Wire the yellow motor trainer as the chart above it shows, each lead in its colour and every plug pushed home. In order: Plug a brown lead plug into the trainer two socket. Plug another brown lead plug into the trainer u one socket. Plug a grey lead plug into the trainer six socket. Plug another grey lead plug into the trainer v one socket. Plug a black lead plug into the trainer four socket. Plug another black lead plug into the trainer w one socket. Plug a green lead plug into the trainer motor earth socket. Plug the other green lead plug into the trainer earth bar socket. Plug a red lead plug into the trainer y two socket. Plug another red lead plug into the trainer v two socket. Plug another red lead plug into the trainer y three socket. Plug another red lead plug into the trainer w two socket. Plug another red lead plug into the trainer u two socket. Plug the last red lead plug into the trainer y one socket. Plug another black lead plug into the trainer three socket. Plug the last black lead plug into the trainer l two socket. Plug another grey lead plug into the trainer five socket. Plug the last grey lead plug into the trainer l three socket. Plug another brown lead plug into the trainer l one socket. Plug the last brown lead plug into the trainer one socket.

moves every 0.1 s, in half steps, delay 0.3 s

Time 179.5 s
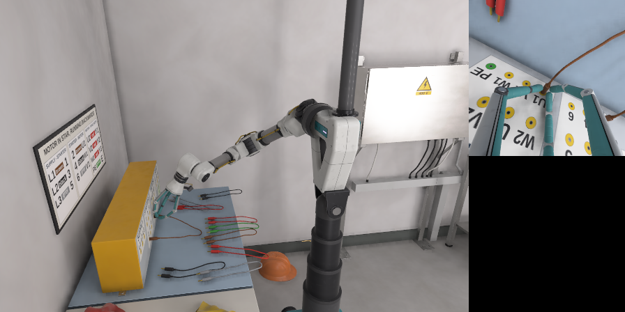C521 R408687562445584495509500400012t500483698i510508698m497508696e516628626

R513488614497532470500t500499501i503501501
R501502628495536468500m496500501
R495514634495538466500t500499500
R493520636493538468500i501500500
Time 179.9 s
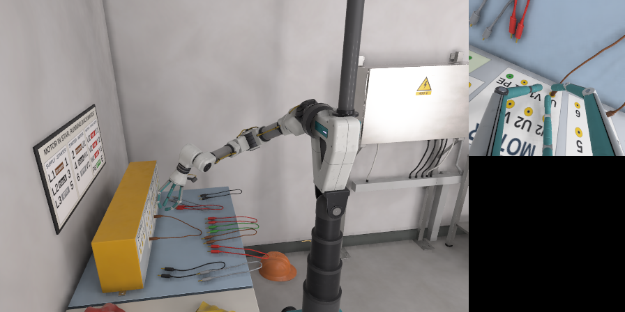C521 R413681572452588499499499400021t500482699i515509699m487509699e517623631

R492522638491538468500
R493524636489538470500m499500500
R493526624489536472500
R493528606489530476500
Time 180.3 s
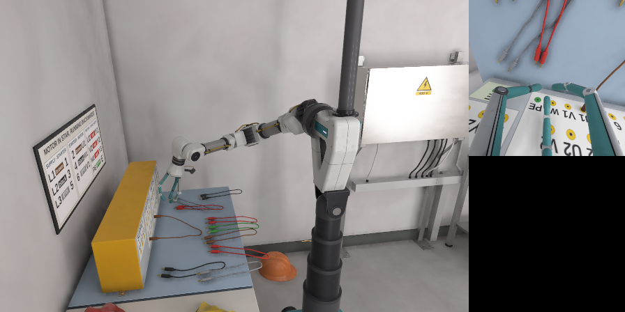C521 R413684595470595504478497403024t500481699i516509699m484509699e517618634

R496532576492522484500
R499530548496514490500
R503522522498506496500
hold
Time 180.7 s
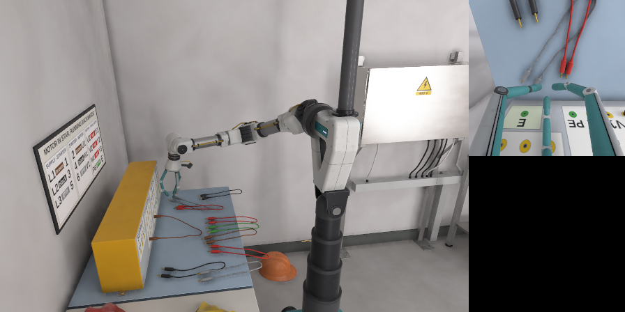C521 R413689615486599501459495409025t500481699i517509699m483509700e514615633

R504502502
hold
R502498498
hold
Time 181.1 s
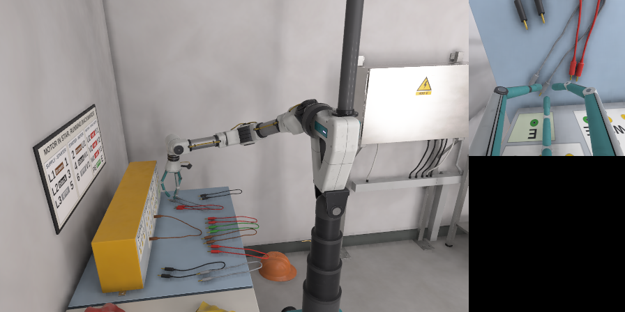C521 R413693619489599500455495411025t500481699i517509699m483509700e513616631

R500504496500500502500
R498512498500500506500
R496524498502500508500
R496534498
R498534496500500506500
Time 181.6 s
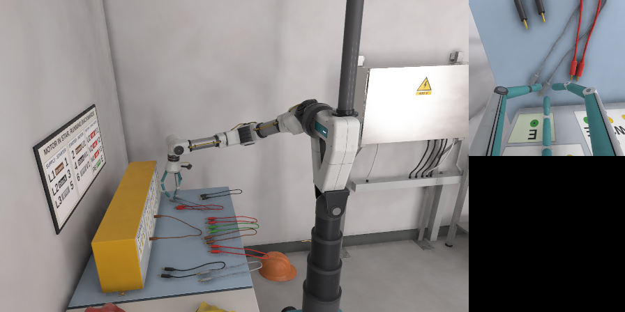C521 R413694619488599500455495411025t500481699i517509699m483509700e513616631

R500528496
R502518498500500502500t500504500i496498500m504498500
hold
Rt500504500m504498500
